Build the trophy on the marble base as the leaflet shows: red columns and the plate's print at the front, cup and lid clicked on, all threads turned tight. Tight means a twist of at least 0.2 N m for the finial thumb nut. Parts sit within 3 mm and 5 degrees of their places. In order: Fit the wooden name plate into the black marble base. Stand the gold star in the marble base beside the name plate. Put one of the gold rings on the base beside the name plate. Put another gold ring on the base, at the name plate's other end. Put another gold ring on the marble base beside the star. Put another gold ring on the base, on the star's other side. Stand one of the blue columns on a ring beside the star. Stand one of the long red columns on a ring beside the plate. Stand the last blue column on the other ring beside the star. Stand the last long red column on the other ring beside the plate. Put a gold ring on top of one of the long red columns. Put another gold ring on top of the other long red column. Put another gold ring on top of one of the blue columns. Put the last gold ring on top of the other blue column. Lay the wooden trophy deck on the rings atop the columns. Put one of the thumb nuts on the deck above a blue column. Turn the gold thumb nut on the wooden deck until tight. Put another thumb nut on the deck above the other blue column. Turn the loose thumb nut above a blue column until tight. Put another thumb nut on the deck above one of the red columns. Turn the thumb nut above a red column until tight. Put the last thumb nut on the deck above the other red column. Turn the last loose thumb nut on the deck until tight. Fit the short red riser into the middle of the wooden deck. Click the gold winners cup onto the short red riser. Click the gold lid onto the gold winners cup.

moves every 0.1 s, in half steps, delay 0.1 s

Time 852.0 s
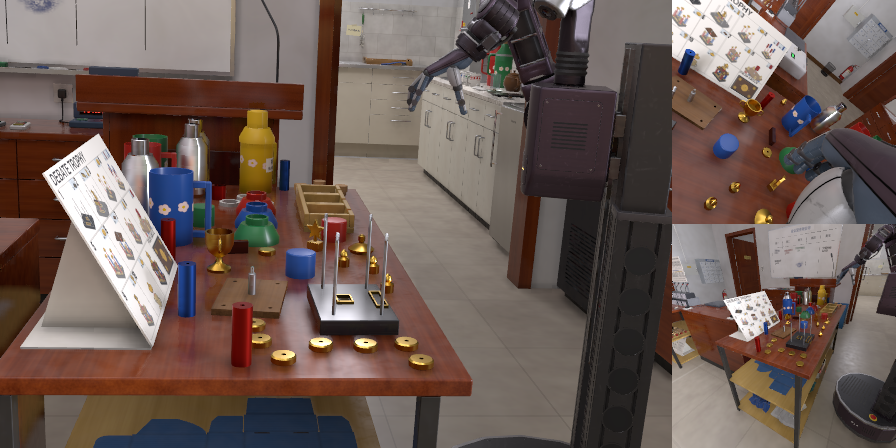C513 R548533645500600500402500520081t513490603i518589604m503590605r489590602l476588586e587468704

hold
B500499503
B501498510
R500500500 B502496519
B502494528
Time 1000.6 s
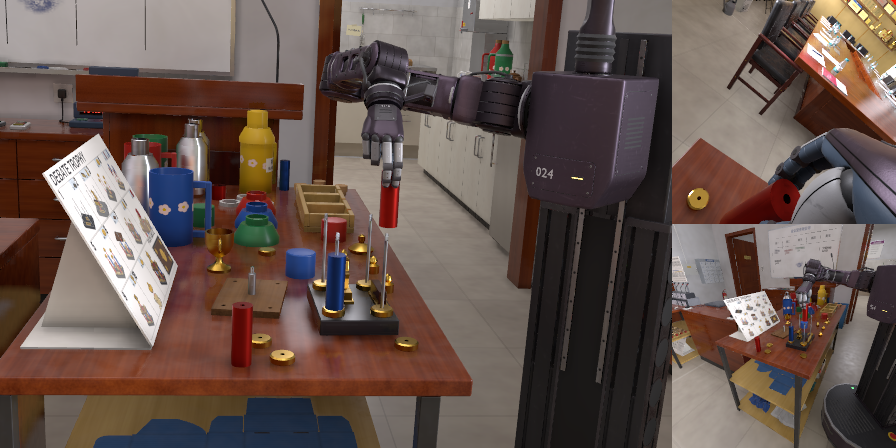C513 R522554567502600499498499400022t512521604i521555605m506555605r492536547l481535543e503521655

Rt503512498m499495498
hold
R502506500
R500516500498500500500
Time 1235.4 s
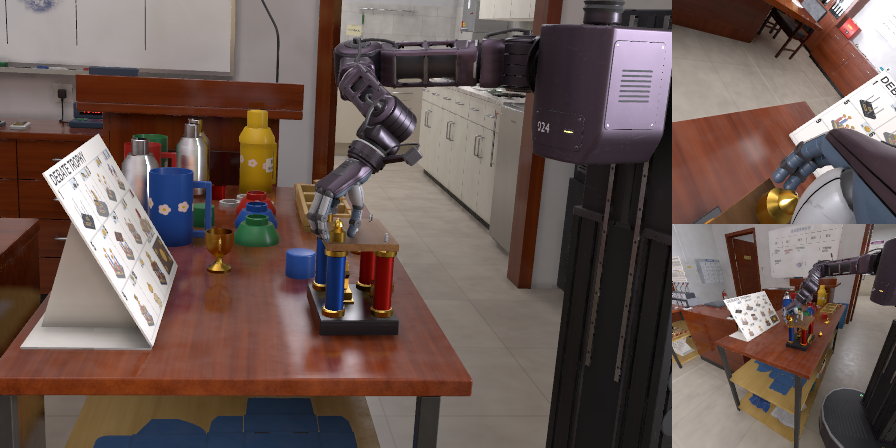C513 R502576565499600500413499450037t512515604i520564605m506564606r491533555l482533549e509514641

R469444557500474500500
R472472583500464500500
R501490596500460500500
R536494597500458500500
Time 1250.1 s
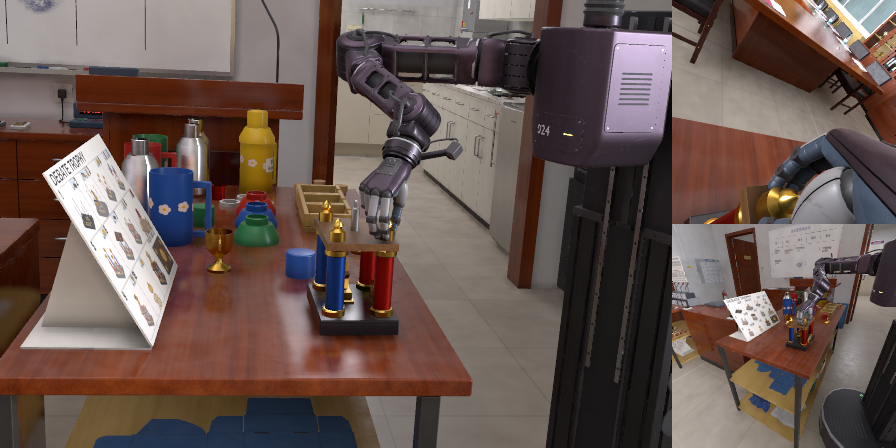C513 R522576567500600500442500419020t512522604i520553605m505555605r491536547l482535543e510510647

R502502502502420500500t500497499i500505500m500505500e507454527
R504500501502408500500t500497500i500504500
R504498497500416498500t500498500i500503500r500500501l500500501
R505498497500426498500r500499503l501498502
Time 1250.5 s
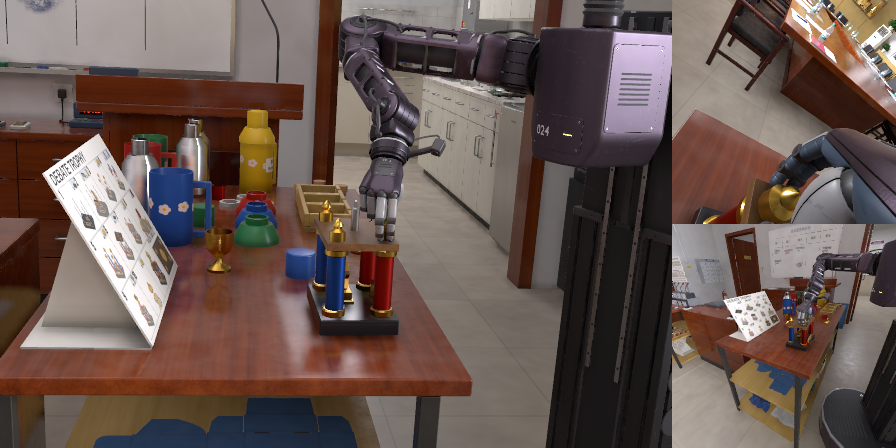C513 R522576568500600501487501401028t512518604i520558605m505560605r492535547l482535543e511504649

R502496498498444500500l500498504e511406435
R495496497498460502500i500501500r500500505l500499503
R495498497498466502500r500500504e494528513
R502500500500464500500r500500503l500500501
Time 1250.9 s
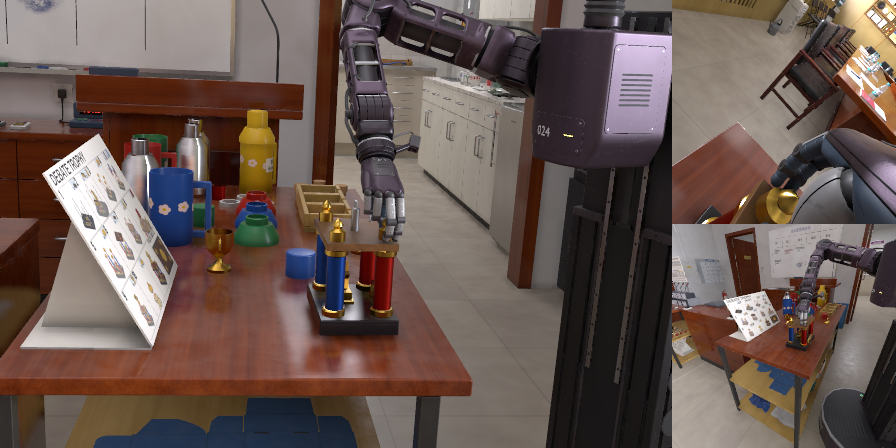C513 R522576567499600500522501402029t512518604i520559605m505560605r492534551l482533546e512489640

R502500502500464498500r500500502l500500501
R504498499500466500500r500500502l500500501
R504498499500452500500l501500501
R504500499500420500500l501500501e491552477
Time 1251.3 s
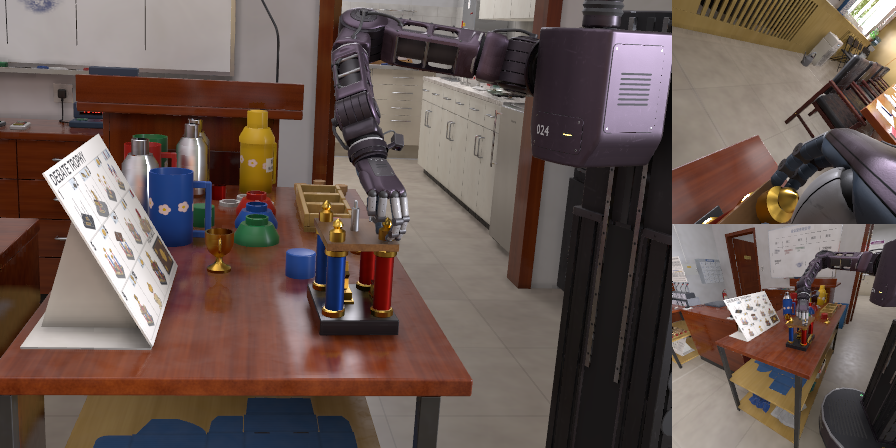C513 R522576568499600500549500413029t512518604i520560605m505560605r492534555l482533548e510500645

R502500500500396500500t500504500i500497500m500495500l500500502
R502500498500388500500l500500502e491532424
R504500499500406500500t500504500i500497500m500495500
R504498499500450500500t500504500i500497500m500497500
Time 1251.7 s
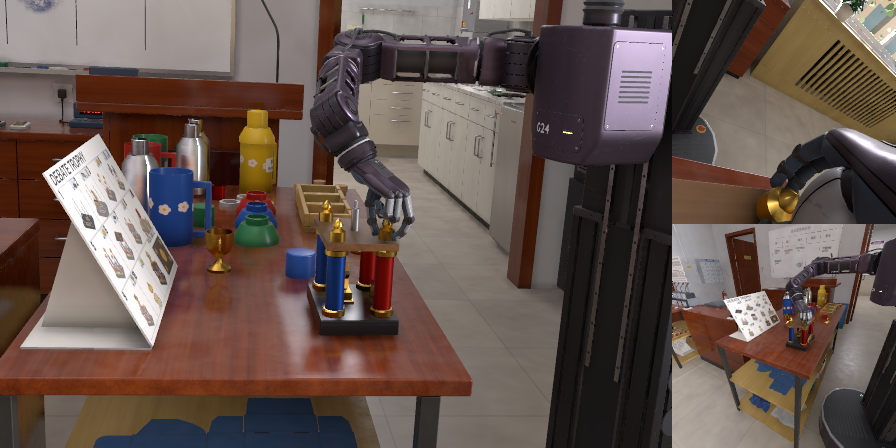C513 R522576568500600500595500467023t513521604i520557605m505556605r492534555l482533550e509510636

R502500500500504502500t500499500i500497500
R502500500502558502500t500502500i499501501
R502500500502592502500t501509498i499499499m500496498r500500499l500500499
R500500500500604502500t502517495i499495498m500493497r500500497l500500498
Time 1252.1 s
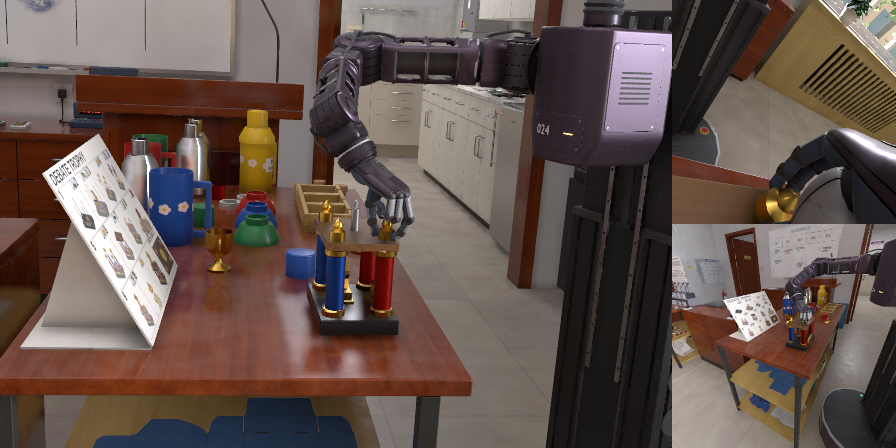C513 R522576568500600500593500462022t512520605i520555605m505554605r492534555l482533550e509511635

R502498498498596500500t502520493i499492497m499489495l501500498e509442547
R502498498498578500500t502518494m499488495l501500498
R502498498500566500500i499492498m499488495r500500498l501500498
R501498496500558500500r500500498e513406463
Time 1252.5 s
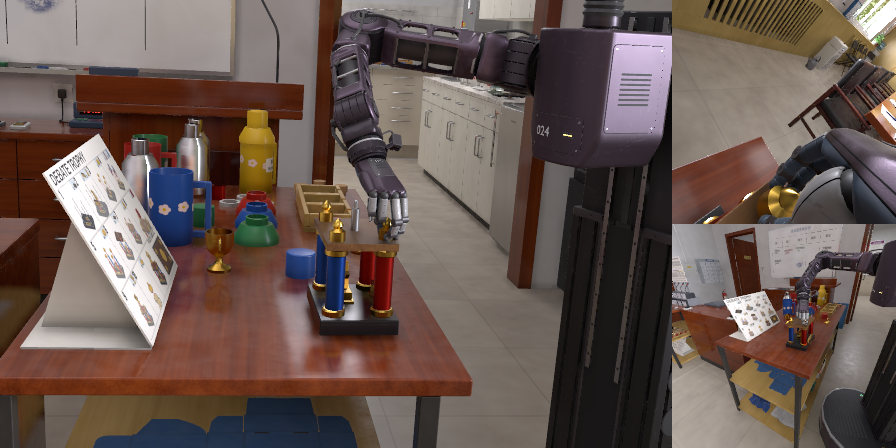C513 R522576568500600500544500410018t514524604i520554604m505554605r492534553l483533548e510501645

R502498500500546500500t500518494i499493498r500500498l500500498e515414452
R504498499500532500500e507468486
R504498499500526498500r500500498l500500498
R500498500500526500500t500513496i500497499m500492497r500500498
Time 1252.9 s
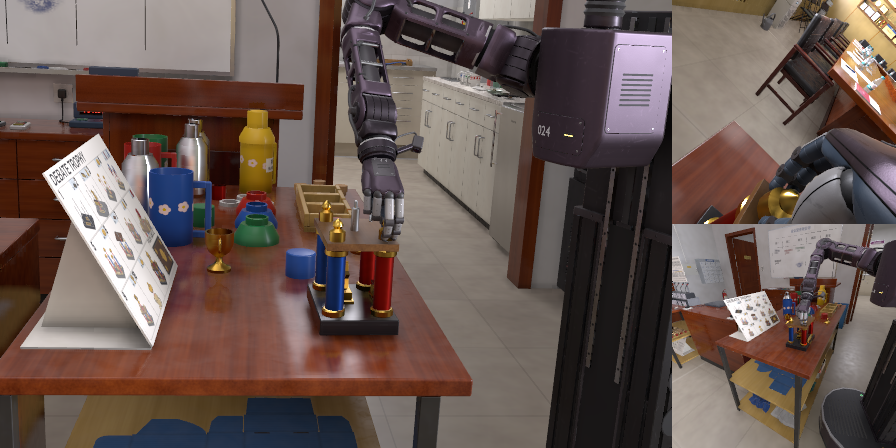C513 R523576568500600500515500401017t512523604i519553604m504554605r492533550l482533545e512488639

R500498498500526500500t501514496l500501498
R500498498500526502500i499496499m500490496r500501499
R500498498500526502500t501512497m500491497
R500498498500526500500r500501499l500501499
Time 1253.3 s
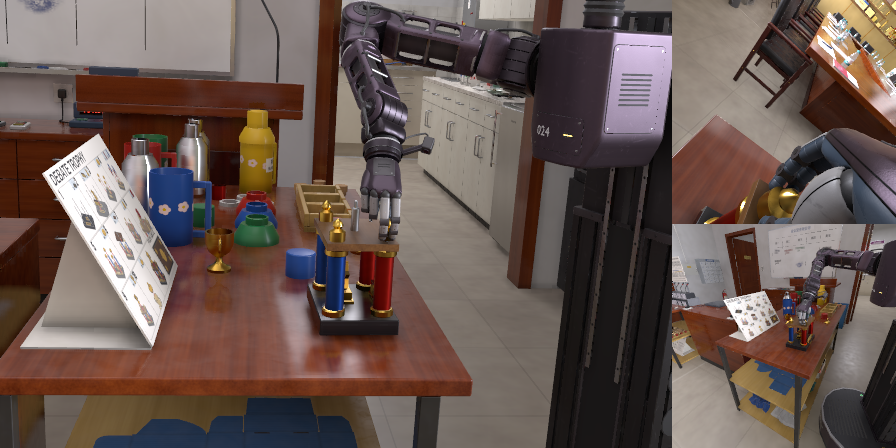C513 R522576568500600500496500400018t513523604i520554604m505554605r492534548l482534543e511497647

R500500500500532500500i500497499
R502500500500560500500t499513496r499501499
R500498500500584500500t499509498i500498500m500494498r500501500e494550489
R500498500498574500500t500502499i499499500m500498499r500500501
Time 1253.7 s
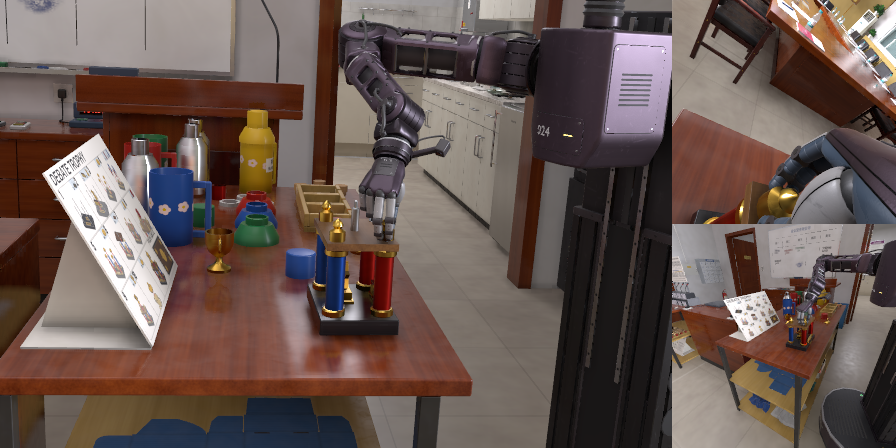C513 R522576568500600501462501407018t513523604i520554604m505554606r492535547l482535543e510506649

R500498498498540502500t500498500i499501500m500501500
R502500500500474502500t500497500i500503500m500503500r500499500
R504502499502420500500t500497500i500504500m500504500e507458525
R504500499502408500500
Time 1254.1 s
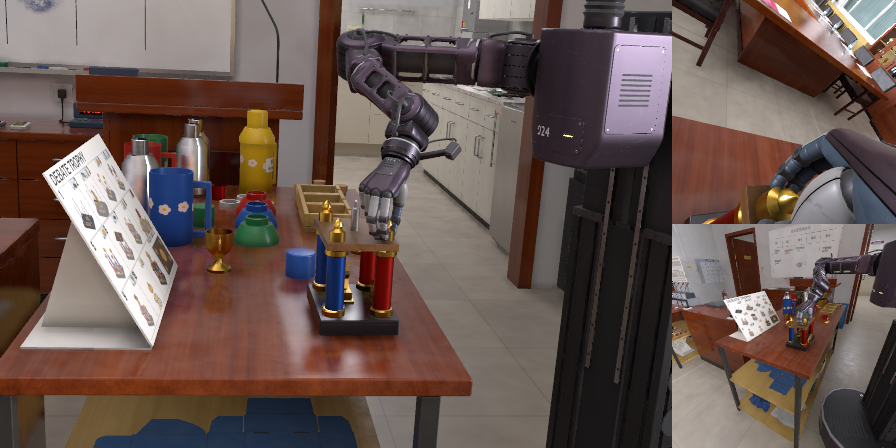C513 R522576568500600500455500411024t513520604i520556605m505556606r492534548l482535543e510510647

R504498499500418498500i500501500m500504500r500500502l500499502
R506498499500426498500i500501500r500498502l500499503
R502496498498442500500m500501499r500500505e511404433
R495496495498460502500i500501500r500500503l501499504
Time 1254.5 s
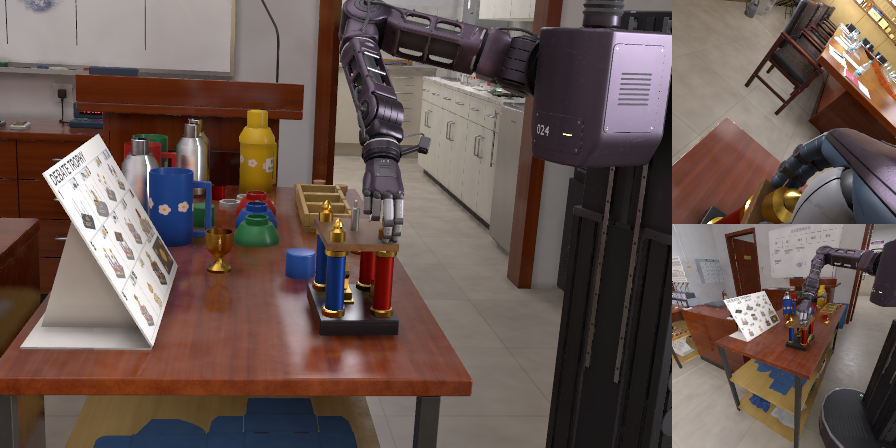C513 R523576568500600501512501401029t513518604i520558605m505561606r492533550l482534545e511495645

R495498497498466502500i500501501r500500502e496522509
R502500500500466498500r500500502l500499503
R502498502500466498500
R504498499500466500500r500500502
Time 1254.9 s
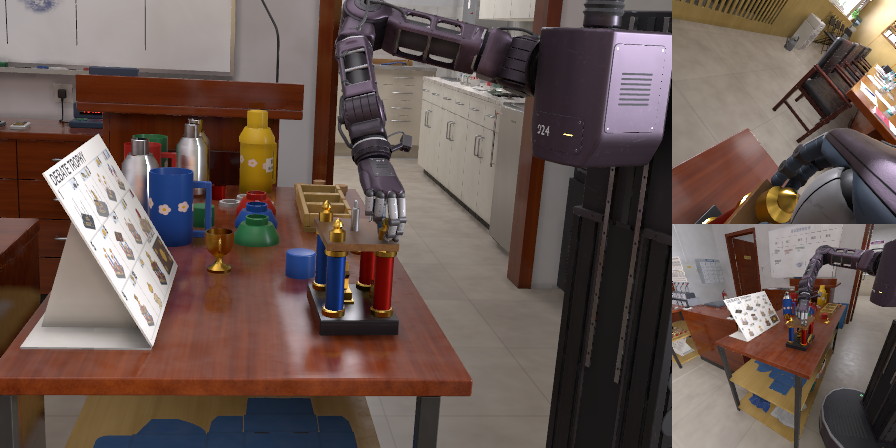C513 R522576568500600500537500407029t513518604i520560606m505560605r492533553l482533549e511495643

R504500497500454502500l500500501
R502500500500424502500e492554481
R502500500500398500500t500504500i500494499m500496500e491548453
R504500499500388498500
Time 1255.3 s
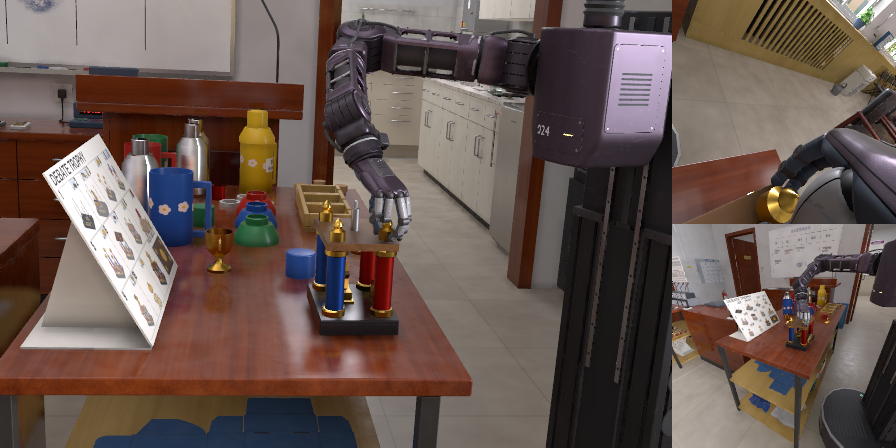C513 R522576568499600500573501432029t513518604i520559606m505560605r492533555l482532550e509506644

R504500497500404500500t499504500i500495500m500496500e495520425
R504500497500444500500t499501500m500496500
Rt500506499i500498500m500498500
Rt501514496i499495498m500496498r500501498l501501498
